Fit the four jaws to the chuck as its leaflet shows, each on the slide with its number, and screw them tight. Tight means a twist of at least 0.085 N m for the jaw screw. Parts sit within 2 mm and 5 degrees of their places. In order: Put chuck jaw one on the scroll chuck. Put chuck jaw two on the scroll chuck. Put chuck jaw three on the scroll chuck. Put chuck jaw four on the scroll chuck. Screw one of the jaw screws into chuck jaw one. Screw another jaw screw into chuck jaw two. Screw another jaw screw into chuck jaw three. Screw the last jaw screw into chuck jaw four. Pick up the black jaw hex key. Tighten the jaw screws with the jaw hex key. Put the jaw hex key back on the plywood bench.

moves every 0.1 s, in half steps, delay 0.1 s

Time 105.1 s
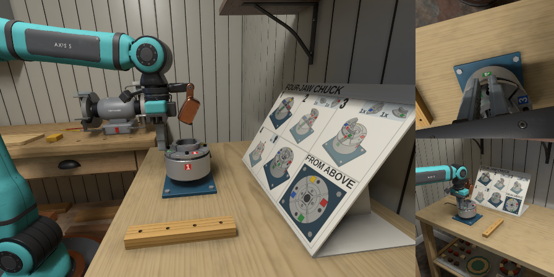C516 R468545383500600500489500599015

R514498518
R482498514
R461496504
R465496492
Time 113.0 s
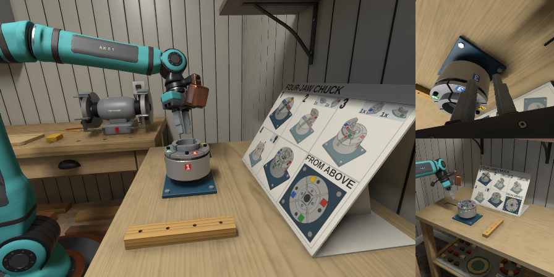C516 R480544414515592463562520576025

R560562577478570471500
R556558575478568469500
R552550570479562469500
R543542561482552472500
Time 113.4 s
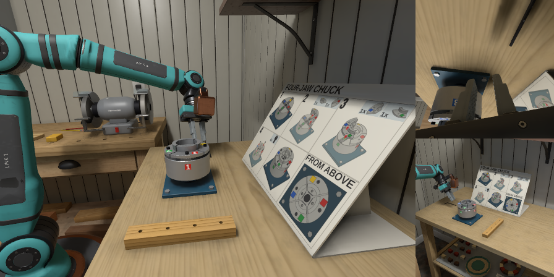C516 R491555428511583445591514540025

R533536548485542476500
R521528532490528483500
R511522518494516489500
R503512506
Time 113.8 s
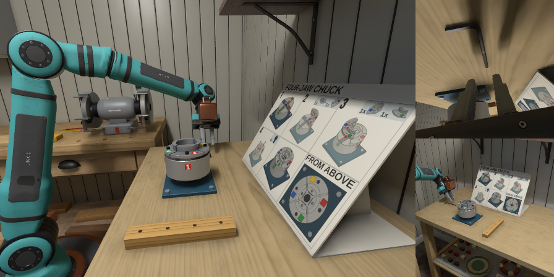C516 R498562438507575434599502512025

hold
R498498498500502500500
hold
hold
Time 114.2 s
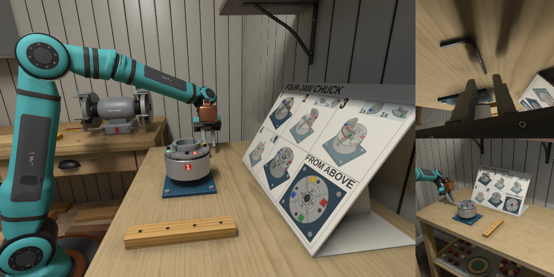C516 R499564439506574433600500509025

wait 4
R498498496
hold
hold
hold
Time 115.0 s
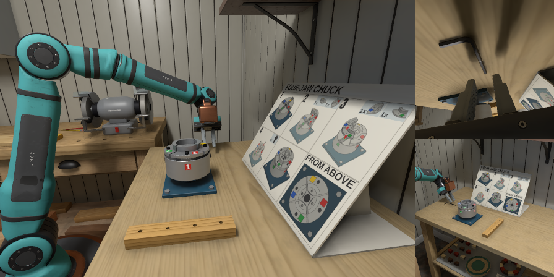C516 R499564438506574433600500509025

R500504498
R500512496500498500500
R500520496
R498524496
R498522496
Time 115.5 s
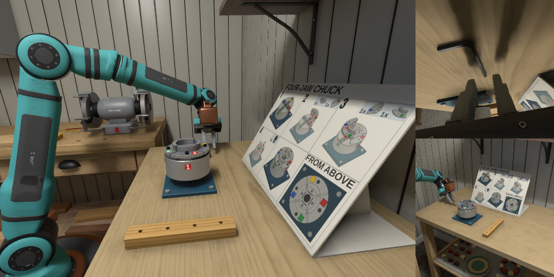C516 R499566438506574433600500509025

R498516498
hold
hold
hold
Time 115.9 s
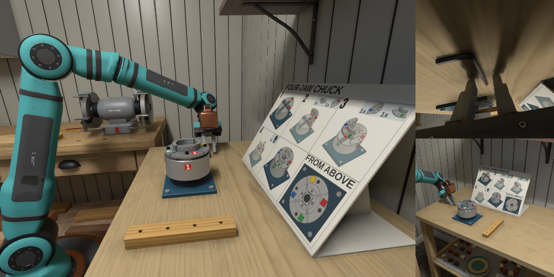C516 R499570438506574433600500510025

R498498498502500500475
hold
hold
hold
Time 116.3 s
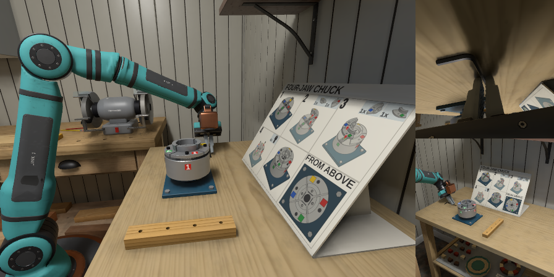C516 R499570438506575434600500510005

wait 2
R498484498
R498470498500500498500
R493450491507504495500
R483436484517508490500
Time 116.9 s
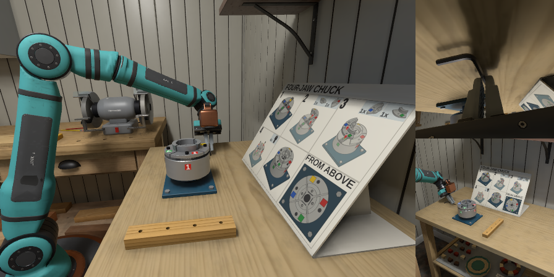C516 R499567438507575434600500509005

R469428469534516481500
R455428455550522474500
R445432443562530469500
R440432438566532468500
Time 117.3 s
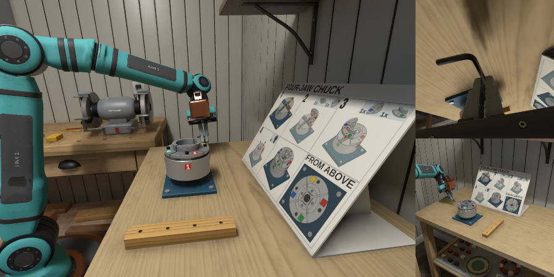C516 R494556432510586450599487498005

R440430437566534470500
R441426435567534473500
R443424430566536474500
R445424424566536475500
